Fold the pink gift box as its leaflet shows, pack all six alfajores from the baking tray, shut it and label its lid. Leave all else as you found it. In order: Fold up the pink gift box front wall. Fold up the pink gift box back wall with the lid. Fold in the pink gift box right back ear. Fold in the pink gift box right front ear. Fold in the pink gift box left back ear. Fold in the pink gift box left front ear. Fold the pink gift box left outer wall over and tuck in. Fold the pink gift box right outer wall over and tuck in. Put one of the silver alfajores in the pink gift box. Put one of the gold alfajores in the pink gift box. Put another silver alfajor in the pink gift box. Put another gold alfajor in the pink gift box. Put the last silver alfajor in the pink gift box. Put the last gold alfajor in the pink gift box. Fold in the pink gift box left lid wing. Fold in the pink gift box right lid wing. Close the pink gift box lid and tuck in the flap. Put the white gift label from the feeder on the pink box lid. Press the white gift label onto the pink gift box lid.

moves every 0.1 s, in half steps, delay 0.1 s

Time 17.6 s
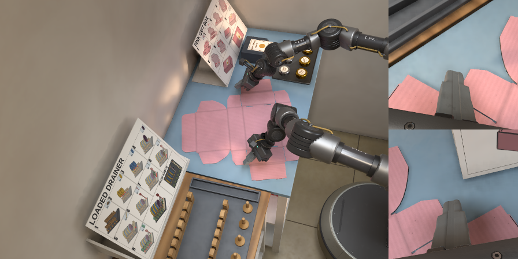C556 R499875560439577521532500595000e599803560 L502876454440577476463500593000e551784424

R500534502 L500534500
R502524500 L502522500
R502514499 L502514500
R502508499 L502508500
R503506497 L503506503
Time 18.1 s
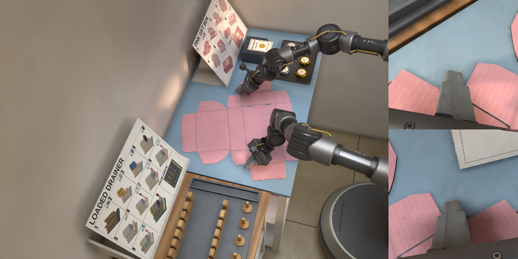C556 R499881561439577521532500595000e599806558 L502882454440577477464500593000e551789425

R505506495 L507506506
R512504493 L511504507
R523500491500502500500 L515502506500502500500
R534500488500506500500 L518502502500506498500
R542500488500508500500 L519502499500508498500
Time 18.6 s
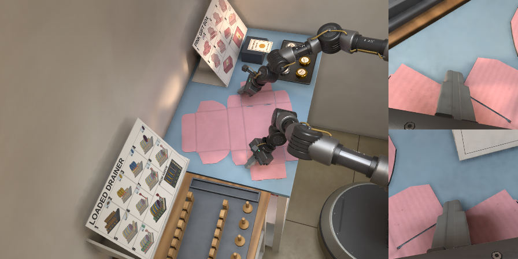C556 R502882559439576522533500594000e601807560 L504882455440576477464500593000e552790426

R548504489498508500500 L518502492500508500500
R554506489498510500500 L517502490500510500500
R561506486500512498500 L515504489500512500500
R565506485500514498500 L517504488500514500500
R568506484499514498500 L519502488500514500500e493484486
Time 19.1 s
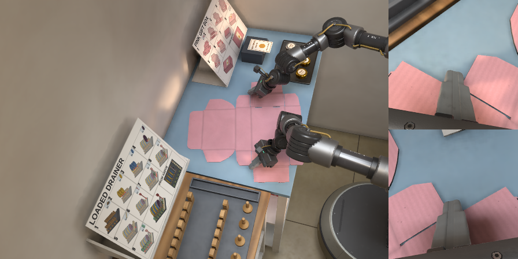C556 R516882556441576527542500591000e607807568 L508882453438576483473500596000e550787423

R572506483499514498500 L522504487500514498500
R575506482499514498500 L524504487499512498500
R573506481500514498500 L523502489499512498500
R571506481500514498500 L523502491500514498500
R566506482500514498500 L521504491500512498500
